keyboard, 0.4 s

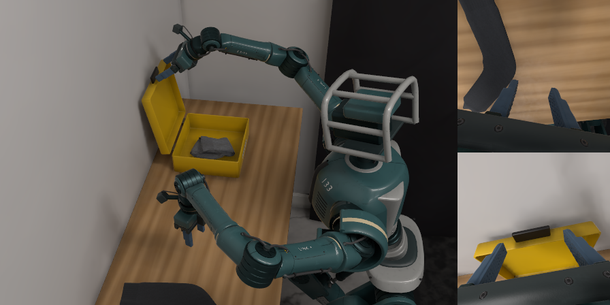R -247 998 1522, -79 60 15, 17 -2 99, 92. L -131 1188 966, 0 100 0, 51 0 86, 50. Base. Camera 1355, -2 67 74, 100 3 0

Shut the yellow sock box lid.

R> a5 r2 w1 j1
